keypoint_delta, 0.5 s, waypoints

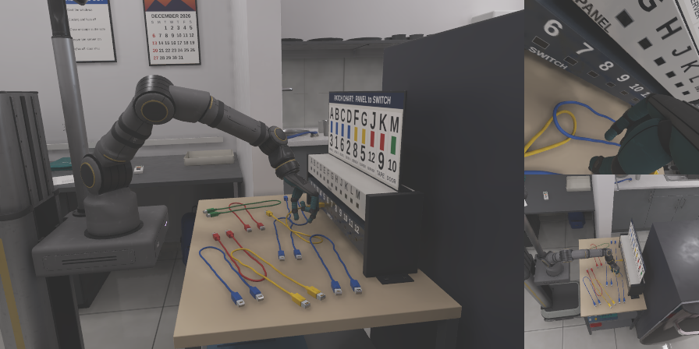R 97 320 853, -13 98 -14, 87 5 -49, 13, tips 12 22 104, 13 58 105, 5 36 62. Base. Camera 394, -1 23 97, 100 3 0

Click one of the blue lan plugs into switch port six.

R466535490535462378535459411t500500500i500500500m500500500 B500500500
